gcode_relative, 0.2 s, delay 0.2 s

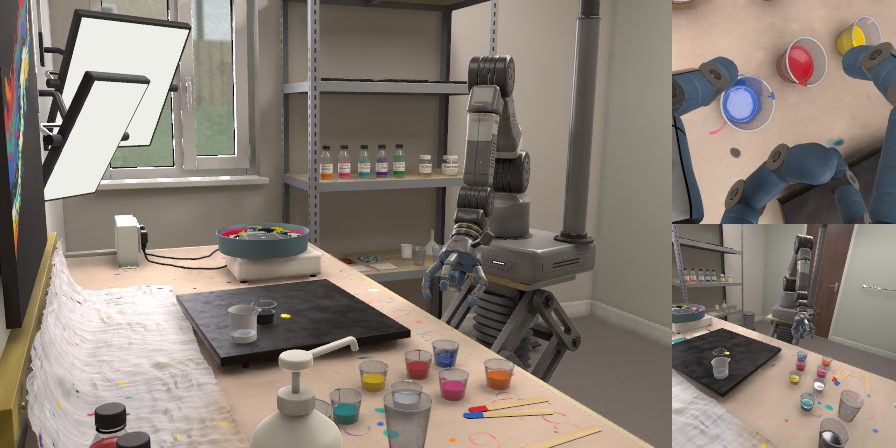R 386 187 131, 60 30 -75, 45 -89 0, 72, tips 0 -43 123, 50 0 123, 0 43 123, 17 0 79. Camera 1274 1050 487, -57 -80 -17, -81 58 0

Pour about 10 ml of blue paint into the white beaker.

M2
